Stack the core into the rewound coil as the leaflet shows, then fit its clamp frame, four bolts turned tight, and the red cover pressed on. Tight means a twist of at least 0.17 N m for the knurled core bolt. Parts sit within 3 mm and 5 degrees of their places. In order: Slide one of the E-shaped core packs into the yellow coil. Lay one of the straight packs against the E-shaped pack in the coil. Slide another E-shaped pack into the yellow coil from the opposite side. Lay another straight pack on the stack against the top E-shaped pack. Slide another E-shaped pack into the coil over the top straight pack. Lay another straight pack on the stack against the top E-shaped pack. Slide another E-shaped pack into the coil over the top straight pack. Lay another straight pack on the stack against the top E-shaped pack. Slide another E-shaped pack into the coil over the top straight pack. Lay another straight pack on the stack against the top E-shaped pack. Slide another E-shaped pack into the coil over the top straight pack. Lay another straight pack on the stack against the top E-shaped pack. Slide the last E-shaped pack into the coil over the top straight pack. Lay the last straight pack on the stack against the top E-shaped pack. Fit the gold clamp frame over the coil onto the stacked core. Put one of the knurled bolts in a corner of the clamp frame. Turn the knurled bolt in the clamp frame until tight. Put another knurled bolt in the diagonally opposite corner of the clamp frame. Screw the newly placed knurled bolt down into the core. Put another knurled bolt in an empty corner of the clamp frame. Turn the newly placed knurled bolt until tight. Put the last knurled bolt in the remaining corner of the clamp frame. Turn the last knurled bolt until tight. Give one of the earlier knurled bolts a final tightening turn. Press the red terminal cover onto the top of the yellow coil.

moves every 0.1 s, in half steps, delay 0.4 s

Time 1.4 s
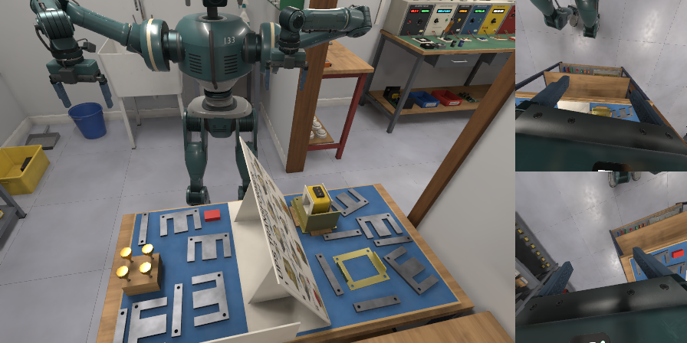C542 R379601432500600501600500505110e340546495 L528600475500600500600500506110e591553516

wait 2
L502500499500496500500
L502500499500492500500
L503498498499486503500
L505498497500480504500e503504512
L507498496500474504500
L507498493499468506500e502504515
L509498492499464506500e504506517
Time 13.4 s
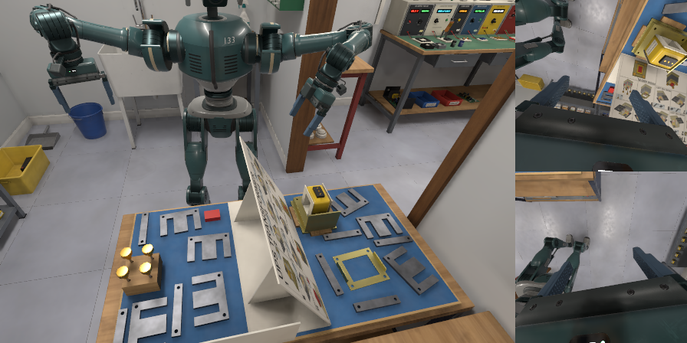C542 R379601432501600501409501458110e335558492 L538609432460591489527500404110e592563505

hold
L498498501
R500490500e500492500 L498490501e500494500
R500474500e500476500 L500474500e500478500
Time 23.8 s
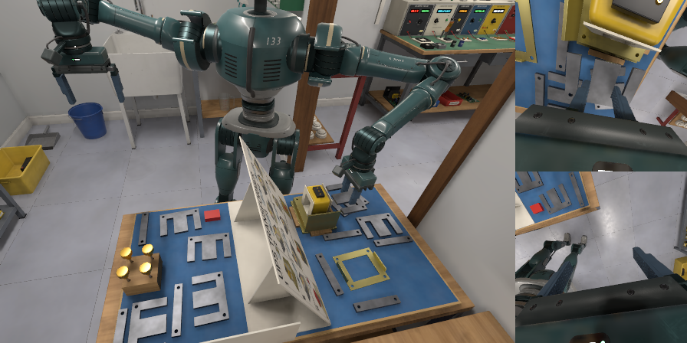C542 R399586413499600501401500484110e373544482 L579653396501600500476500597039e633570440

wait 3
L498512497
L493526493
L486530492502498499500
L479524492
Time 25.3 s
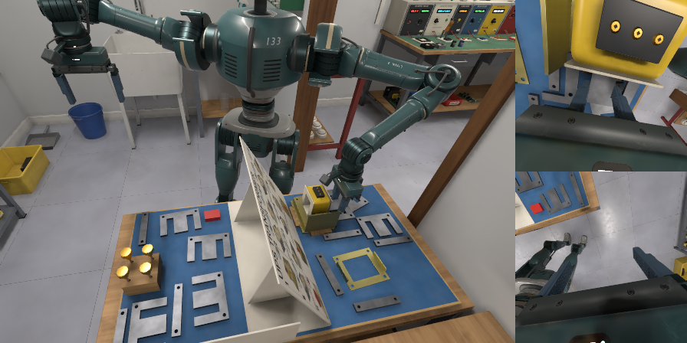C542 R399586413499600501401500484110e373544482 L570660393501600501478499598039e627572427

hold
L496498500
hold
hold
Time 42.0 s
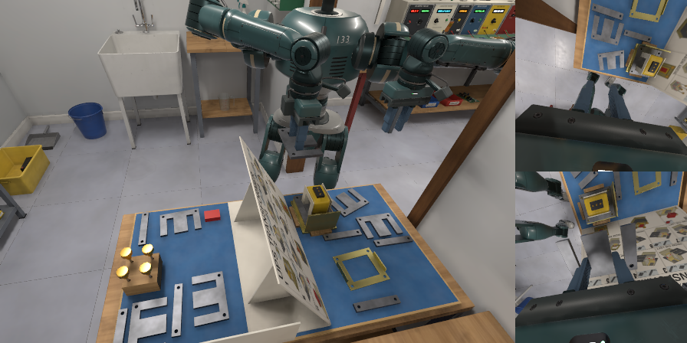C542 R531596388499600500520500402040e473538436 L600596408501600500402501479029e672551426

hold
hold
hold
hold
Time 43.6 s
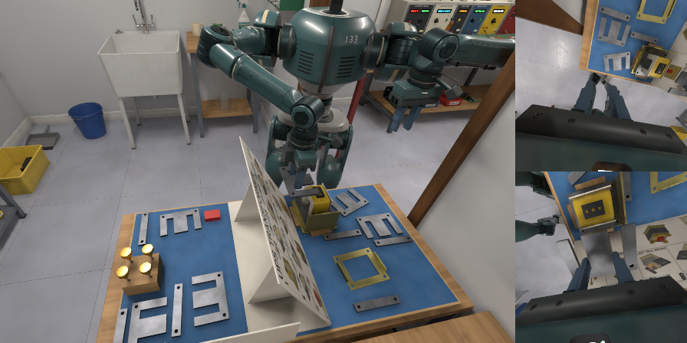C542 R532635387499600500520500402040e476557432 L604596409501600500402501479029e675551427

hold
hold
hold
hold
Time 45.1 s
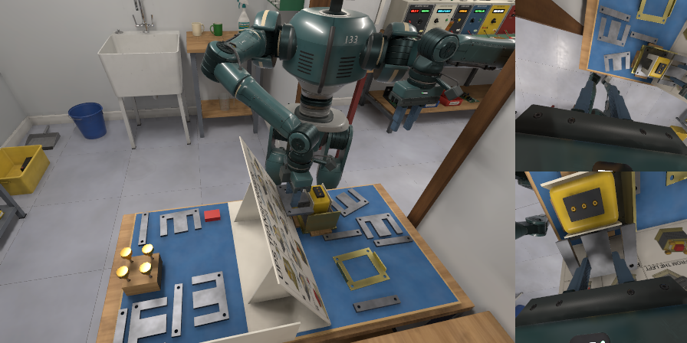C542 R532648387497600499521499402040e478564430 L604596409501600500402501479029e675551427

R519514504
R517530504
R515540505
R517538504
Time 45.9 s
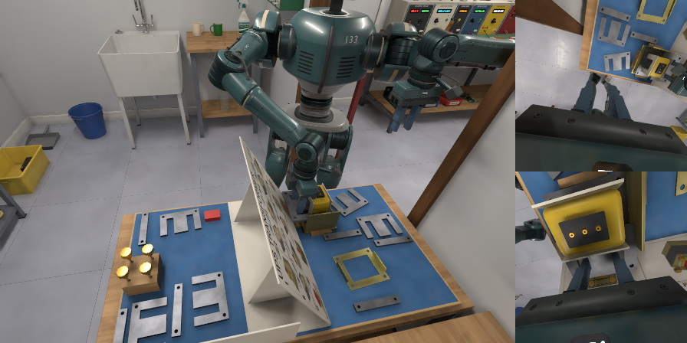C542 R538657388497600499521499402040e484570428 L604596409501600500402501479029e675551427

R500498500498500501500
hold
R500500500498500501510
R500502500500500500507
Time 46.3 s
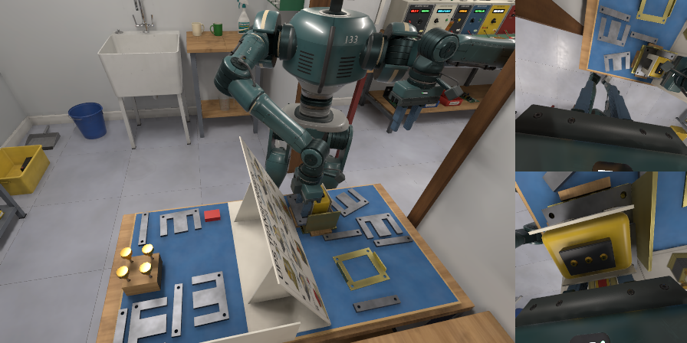C542 R541659388497600499521499402040e487571427 L604596409501600500402501479029e675551427

hold
R500500500
R500498500
R500488500
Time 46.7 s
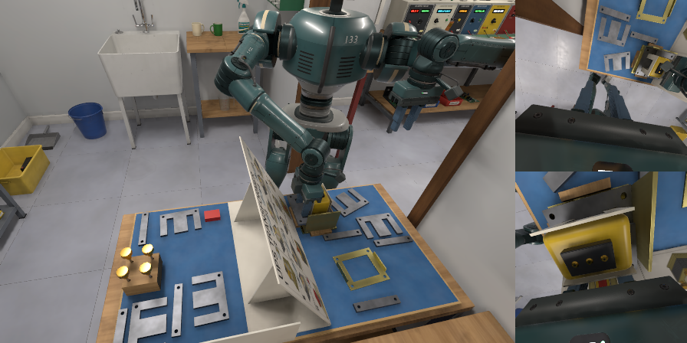C542 R542659388497600498521499402047e487571427 L604596409501600500402501479029e675551427

R496476500499500503500
R478478495498500511500
R460486493497500521500
R454494491497500528500
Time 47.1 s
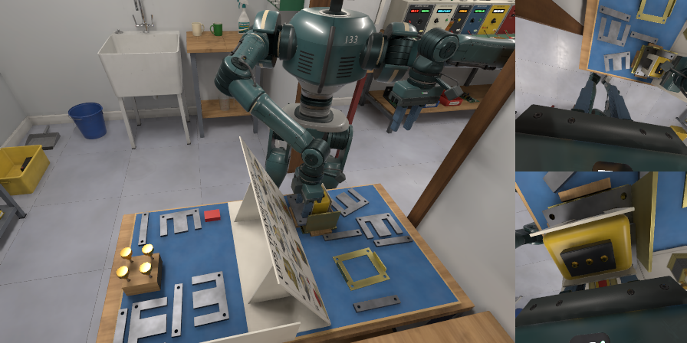C542 R542658388497600498521499402047e487570427 L604596409501600500402501479029e675551427

R461500491495500529500
R475504494494500525500
R485506495496500517500
R493510500498500508500
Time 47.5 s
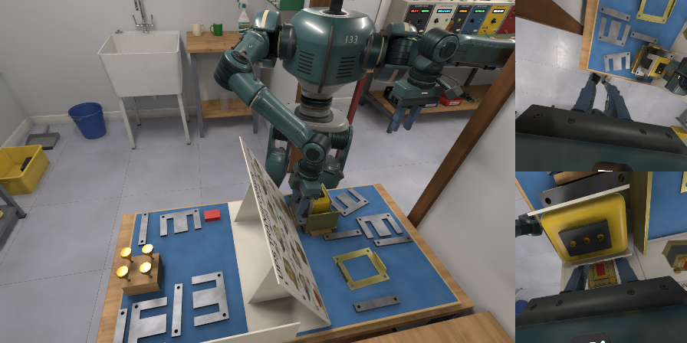C542 R534655387483599496521500402047e488566427 L604596409501600500402501479029e675551427

R498516501
R507514503501500494500
R513508501502500485500
R515508502505500478500
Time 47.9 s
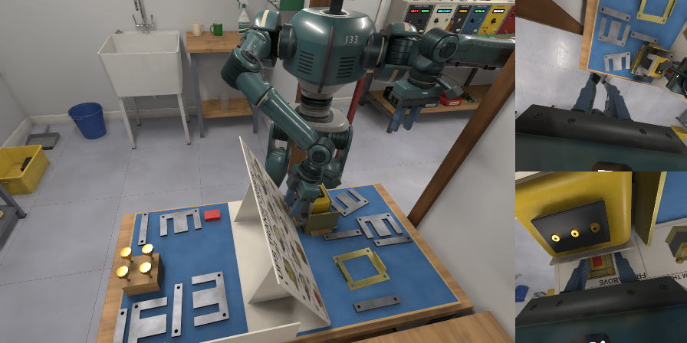C542 R530656386471595493521500402047e492566426 L604596409501600500402501479029e675551427

R519510504506500472500e471510507
R519512504504500473500
R517512504504500476500
R514512503504500483500
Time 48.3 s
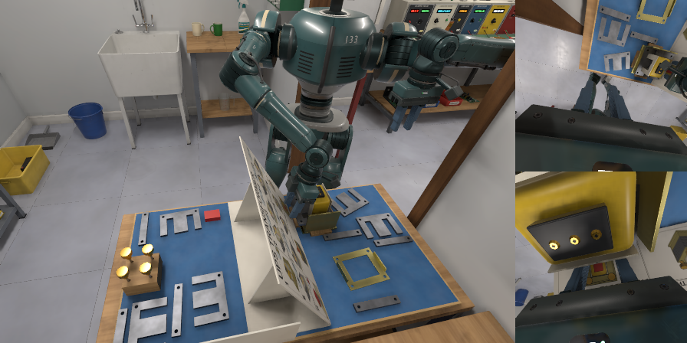C542 R533658386480598495521499402047e489568426 L604596409501600500402501479029e675551427

R510508501502500489500
R510506501
R506504501
R504502502
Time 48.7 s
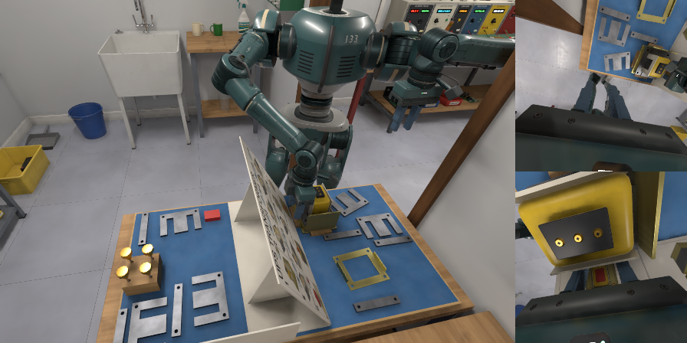C542 R536661387496600498521499402047e484571428 L604596409501600500402501479029e675551427

hold
hold
R487486501502504499500
R473470506502512499503
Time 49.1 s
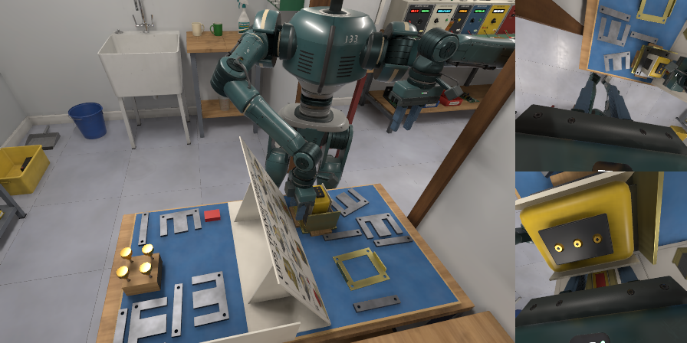C542 R537662387499600499521499402047e484572428 L604596409501600500402501479029e675551427

R462448519500534500500
R463432538498558501500
R459416555498578501500
R455408564500590500500e435422544
R452402566501596497500
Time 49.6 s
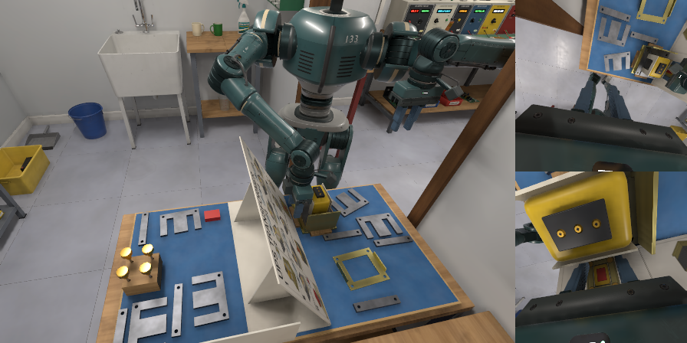C542 R534657389499600500514500401050e478567430 L604596409501600500402501479029e675551427

R451402569502596499500
R451402569500596500500
R452404566500596500500
R449414558502594499500
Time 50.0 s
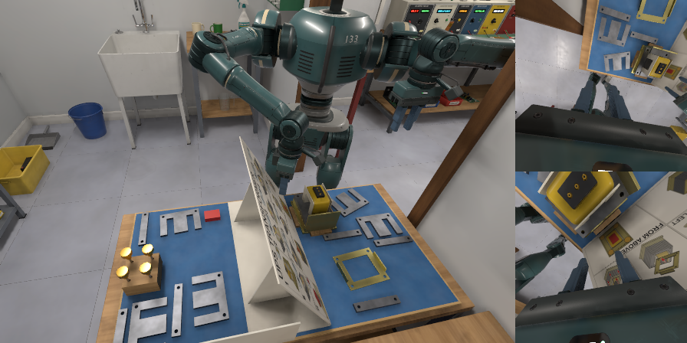C542 R524639401499600499456498410050e464552439 L604596409501600500402501479029e675551427

R444430550502588499500e456460576
R436452534502584499500
R431478518502580499500
R420506497503576501500
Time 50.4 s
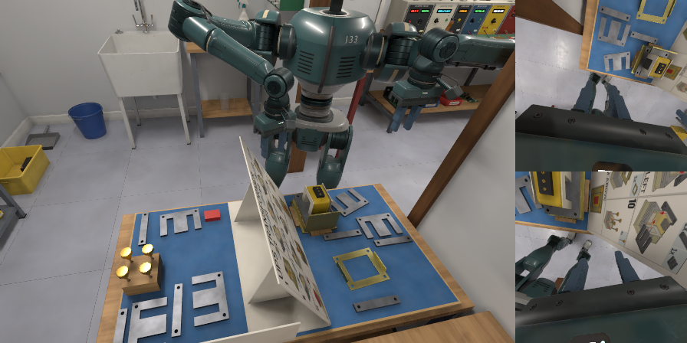C542 R514618415499600498408499460050e451540455 L604596409501600500402501479029e675551427

R410528482501574502500
R401546468500574500500
R397556461500572500500e473548524
R393560459500572500500
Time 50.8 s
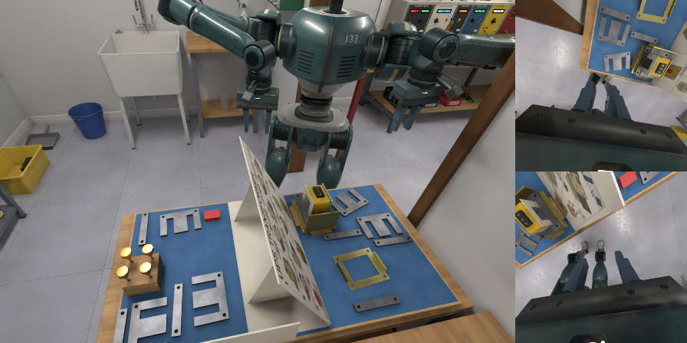C542 R500610421500600499402500521050e442539469 L604596409501600500402501479029e675551427

R393560459500572500500e484550508
R396560460498572501500e488546503
R396560460498570501500e496532493
R395560458498572501500e500530486
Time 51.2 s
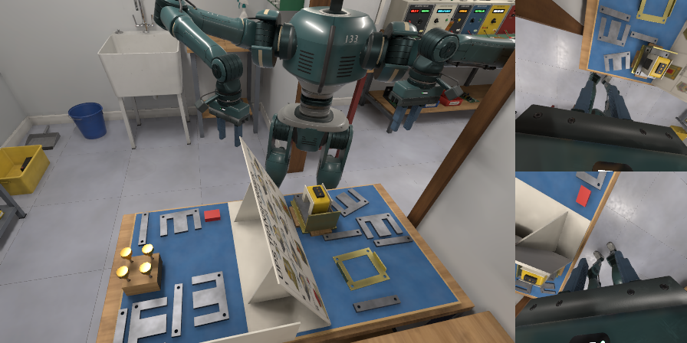C542 R479620414499600500427500569050e437548475 L604596409501600500402501479029e675551427

R397560457498570501500e506528475
R398560459500570500500
R401556461500568500500
R419546466497556499500
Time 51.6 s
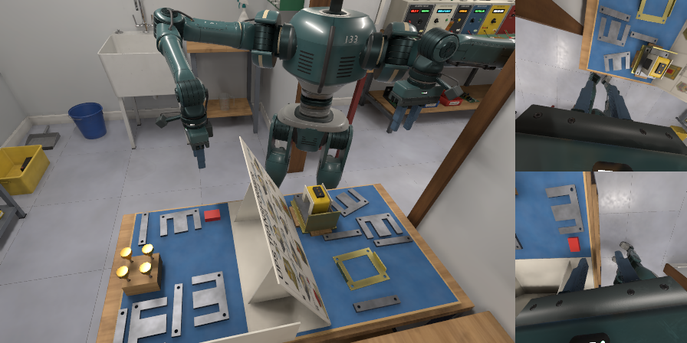C542 R456633405499600500473500596050e435556474 L604596409501600500402501479029e675551427

R443532474497540499500
R471516485498522501500
hold
hold
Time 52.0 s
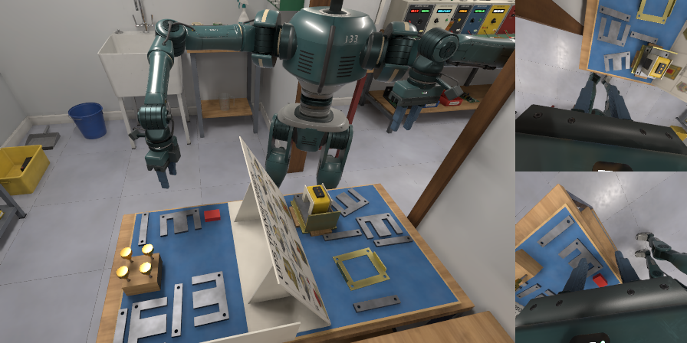C542 R434646397499600501524500597050e438563466 L604596409501600500402501479029e675551427

hold
hold
B500497507
B501493519
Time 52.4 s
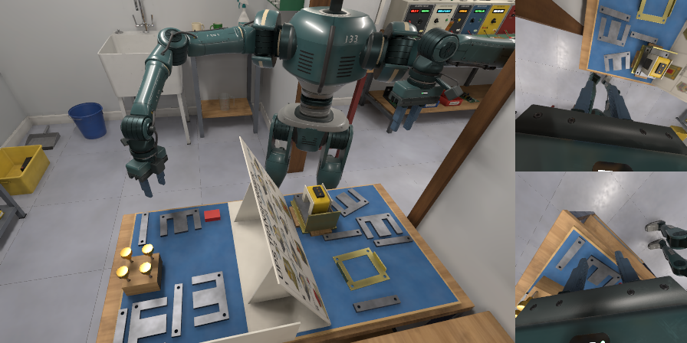C542 R429649395499600500538501593050e439565464 L604596409501600500402501479029e675551427

B502488532
B503484544
B504481555
B504478564
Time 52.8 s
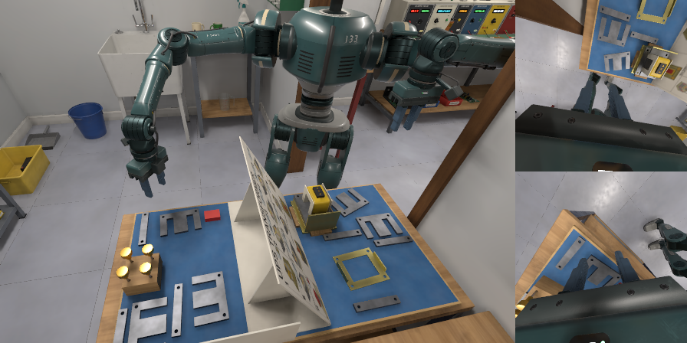C542 R430649393499600499536501593050e439565461 L605596410501600500403501477029e676551430

B504475570
B505474574
B506473576
B506473576
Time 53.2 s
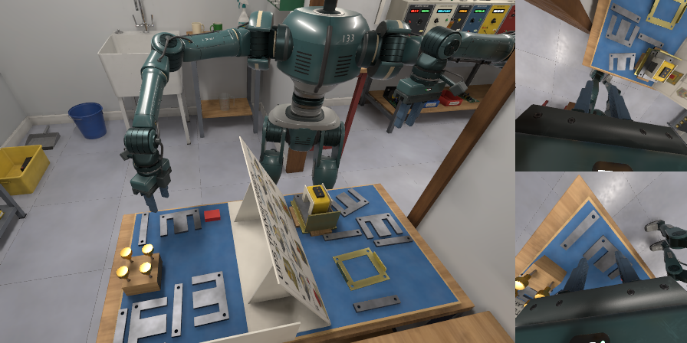C542 R441649372499600499520501598050e439565442 L611596417501600500408501461029e678551449

B505475571
R500500500 B504477566
B503480558
B503483548
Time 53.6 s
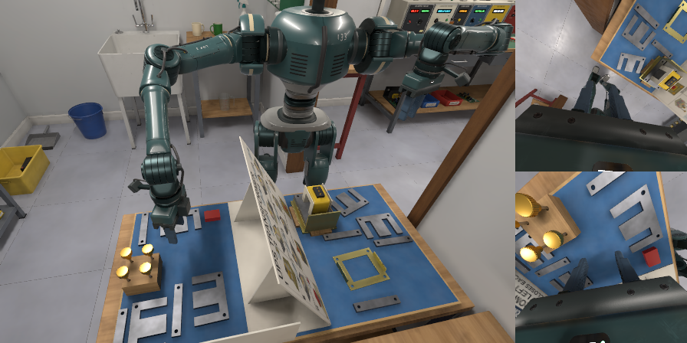C542 R459649350499600499500501600050e444565415 L616596428501600500417501444029e675551475

B503487538
B502491525
B500496511
hold
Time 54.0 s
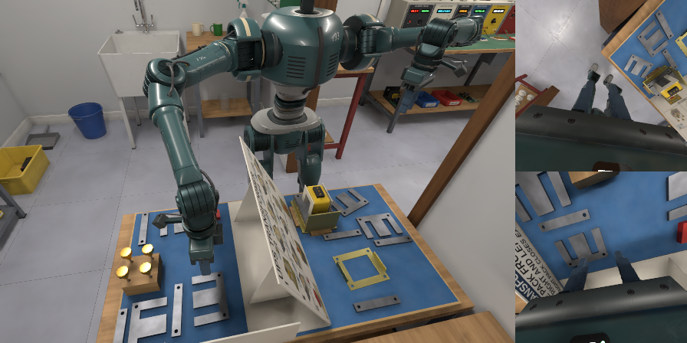C542 R480649332499600499481501598050e452565394 L620596439501600501429501429029e669551495

hold
hold
hold
hold
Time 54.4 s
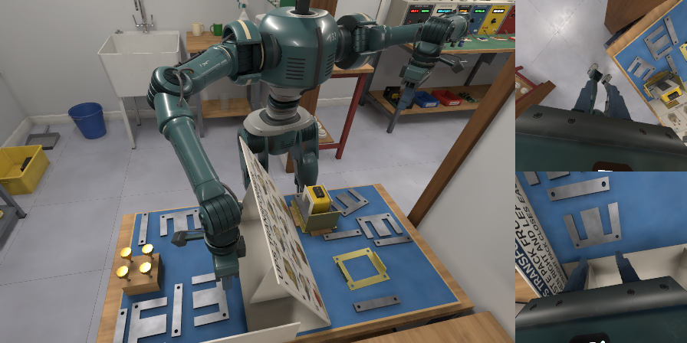C542 R488649327499600499475501597050e455565389 L620596443501600501434501425029e667551500

hold
R485524491 L491518482500516500500
R469550482 L479538459500536500500
R463562479503502501500 L465558434500558500500
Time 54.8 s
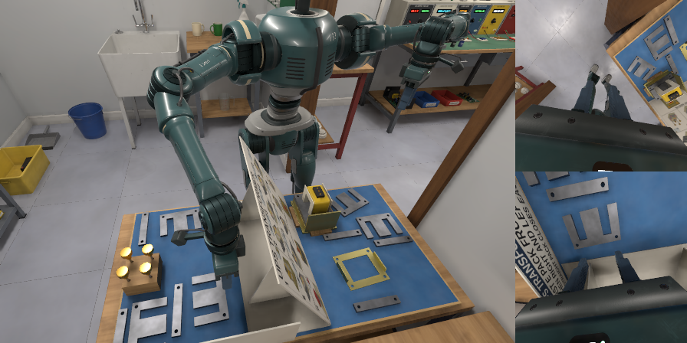C542 R488649327499600499475501597050e455565389 L620596443501600501434501425029e667551500

R467556481 L456572419500574500500
R480532487 L452580414500578500500
L451582412498580501500e465528401
L453580411498582501500e461532409
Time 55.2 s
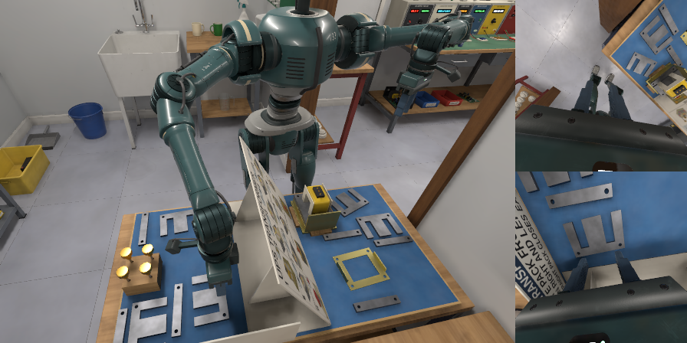C542 R482657325499600500476500597050e458571388 L616603435501600501417502444029e666552490

L452582410498582501500e452536410
R500500500 L452582410498582501500
L452582410498582501500
L452582410498582501500
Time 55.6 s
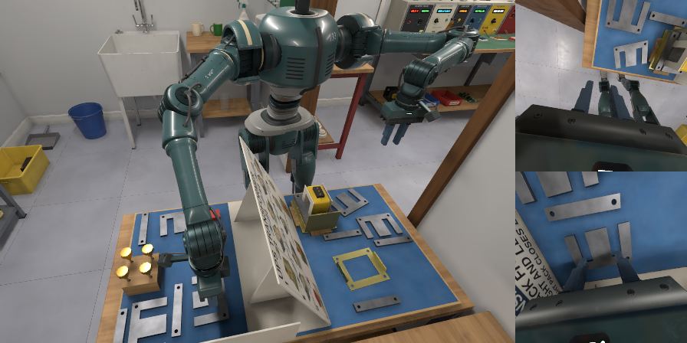C542 R480661323499600500476500597050e460574388 L605623413501600501400501507029e658559468

L454582409497580499500
L453582407497582499500
L453580411498580501500
L459570421498570501500
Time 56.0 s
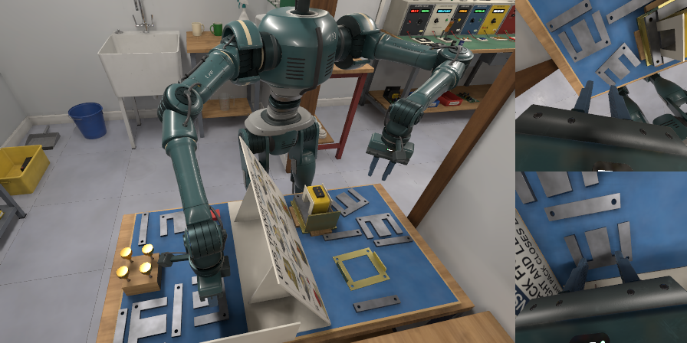C542 R480661323499600500476500597050e459574388 L596638397501600501418500557029e645569451

L469556437497556499500
L480538458497538499500
L489520476497522499500
L498508489
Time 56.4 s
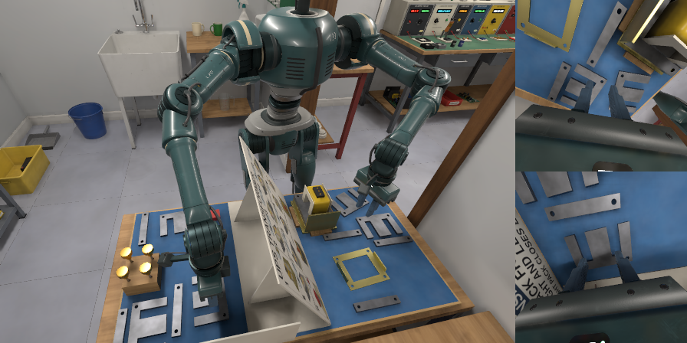C542 R480661323499600500476500597050e459574388 L586655378500600501461499592029e626580438

L500502496498502501500
hold
hold
hold
